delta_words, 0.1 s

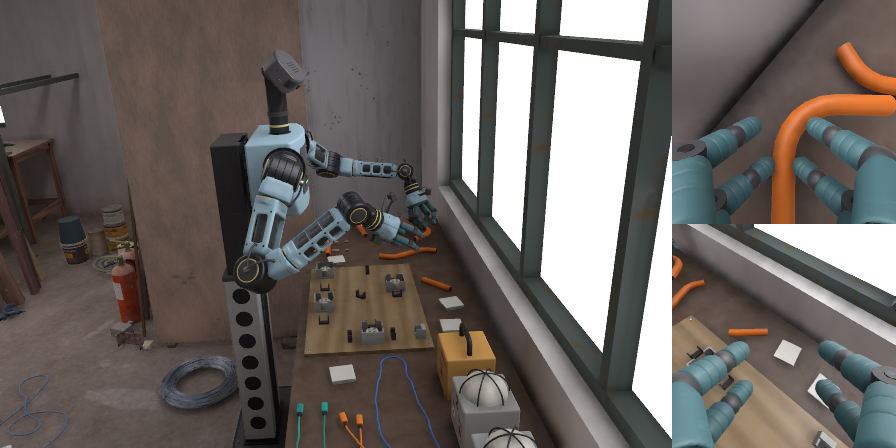R 163 581 1397, 67 60 44, 62 -11 -78, 54, tips 19 -35 131, 19 35 131, -19 35 131, -19 -35 131. L 304 770 1991, 30 87 -40, -79 0 -61, 35, tips 19 25 131, 19 -25 131, -19 -15 130, -19 15 129. Base. Camera 832, -2 35 94, 100 6 0

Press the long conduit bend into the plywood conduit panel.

R left 1 tipaway 0t500500500i500500500m500500500r500500500 L left 32 up 23 near 46 ccw 8 open 1t500500499i500500500m500513494r500487494
